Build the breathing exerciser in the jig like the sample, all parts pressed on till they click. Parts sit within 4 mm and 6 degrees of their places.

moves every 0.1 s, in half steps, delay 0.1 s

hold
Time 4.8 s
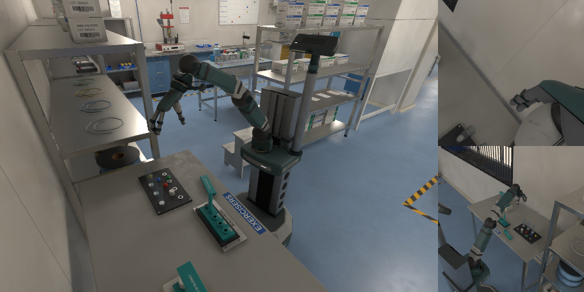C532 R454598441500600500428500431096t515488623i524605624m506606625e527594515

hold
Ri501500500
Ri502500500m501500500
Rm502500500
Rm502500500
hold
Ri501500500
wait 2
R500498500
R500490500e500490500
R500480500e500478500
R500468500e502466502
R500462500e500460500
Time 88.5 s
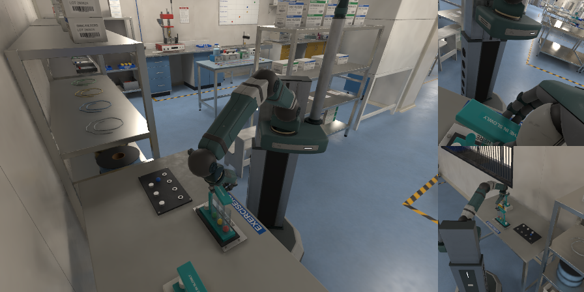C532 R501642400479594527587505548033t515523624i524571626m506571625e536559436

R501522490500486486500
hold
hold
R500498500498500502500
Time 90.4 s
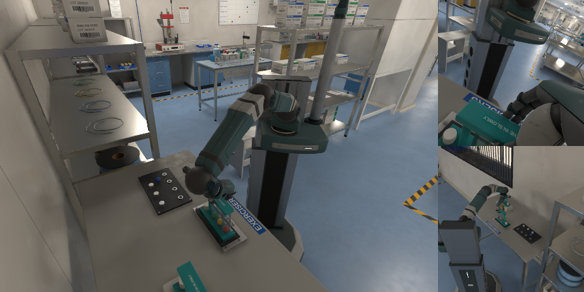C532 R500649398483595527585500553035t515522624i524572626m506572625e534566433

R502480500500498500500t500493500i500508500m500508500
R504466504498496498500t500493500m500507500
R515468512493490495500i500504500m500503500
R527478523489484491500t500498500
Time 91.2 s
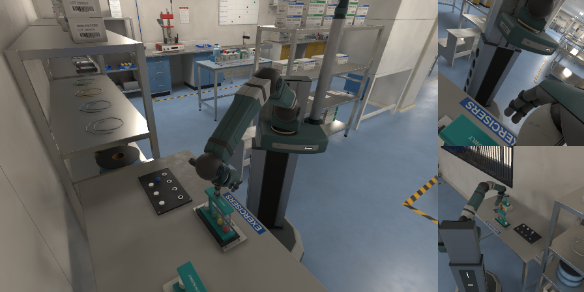C532 R507645403487598516576500564050t515514624i524580626m506579625e539553439

R498520502
R500526500
R498532500
R496536502
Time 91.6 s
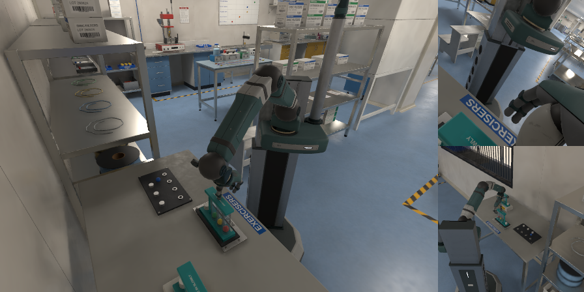C532 R508646403486598514576502565051t516514624i524580626m506579625e540553439

R496536502
R494536503t498501501
Rt497502501
Rt495502501
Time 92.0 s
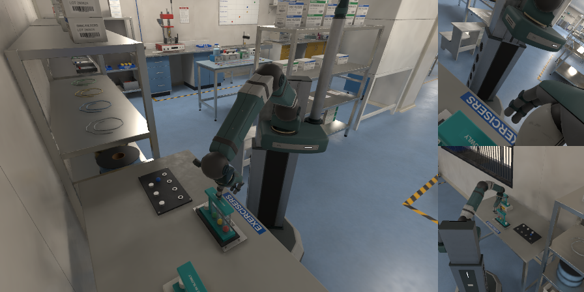C532 R508646403484598512576505565051t518514624i524580626m506579625e540552439

R492532505
R490514505t494502502
R490492505t493502502
R492476505t493502501
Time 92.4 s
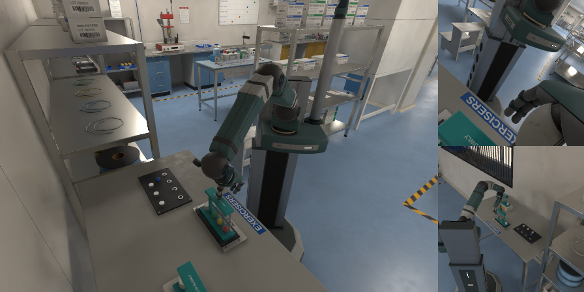C532 R508646403485598513576503565049t515515625i524580626m506579625e540552439

R497460506
R508444517t501499499
R519436528t503499499
R530438539
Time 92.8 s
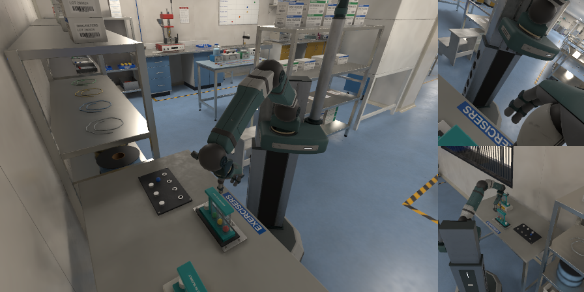C532 R509635406487598515576500565049t513515625i524580626m506579625e542546443

R537446546502500500500t502494500i500505500m500505500
R533458543t501484500i500515500m500515500
R524470534
R512486517
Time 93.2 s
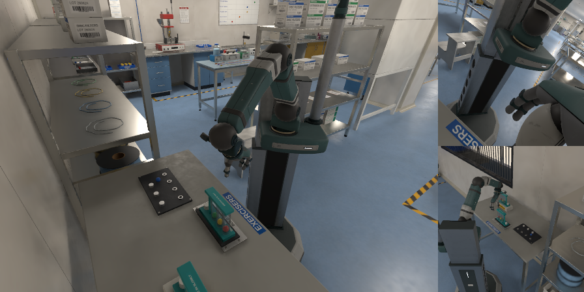C532 R516626415487598515576500565074t515503625i524592626m506591626e548536452

R505496506
hold
hold
hold
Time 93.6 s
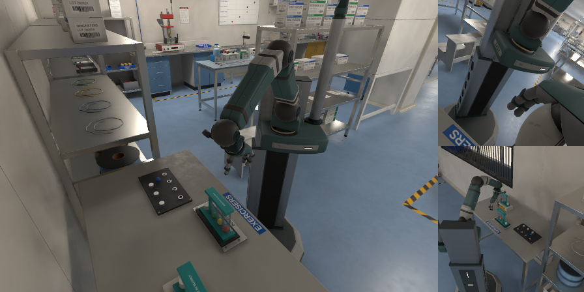C532 R516625415487598516576500565080t515499625i524594626m506594625e549536452

hold
hold
hold
hold
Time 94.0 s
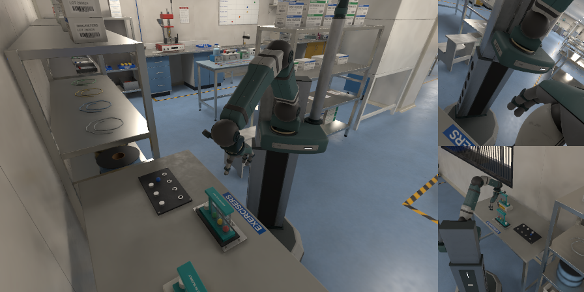C532 R516625415487598516576500565080t515499625i524594626m506594625e549536452

hold
hold
hold
hold
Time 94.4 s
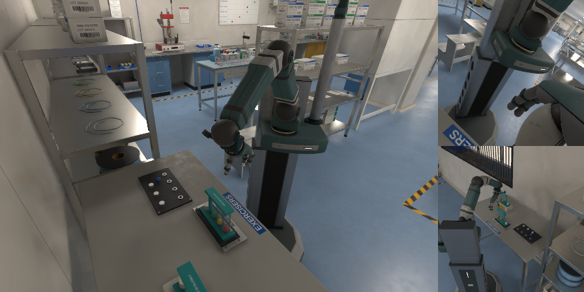C532 R516625415487598516576500565080t515499625i524594626m506594625e549536452

done
